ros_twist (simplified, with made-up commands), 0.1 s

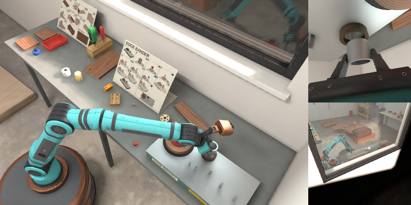R 618 -818 130, 50 -42 -76, 64 77 0, 56. Base. Camera -23 -933 1175, 51 38 -77, 62 -79 2

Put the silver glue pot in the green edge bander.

twist: {linear: {x: 0.000, y: 0.000, z: 0.000}, angular: {x: 0.00, y: 0.00, z: 0.00}}
gripper: {position: 0.046}
cmd_vel: {linear: {x: 0.000, y: 0.000}, angular: {z: 0.00}}
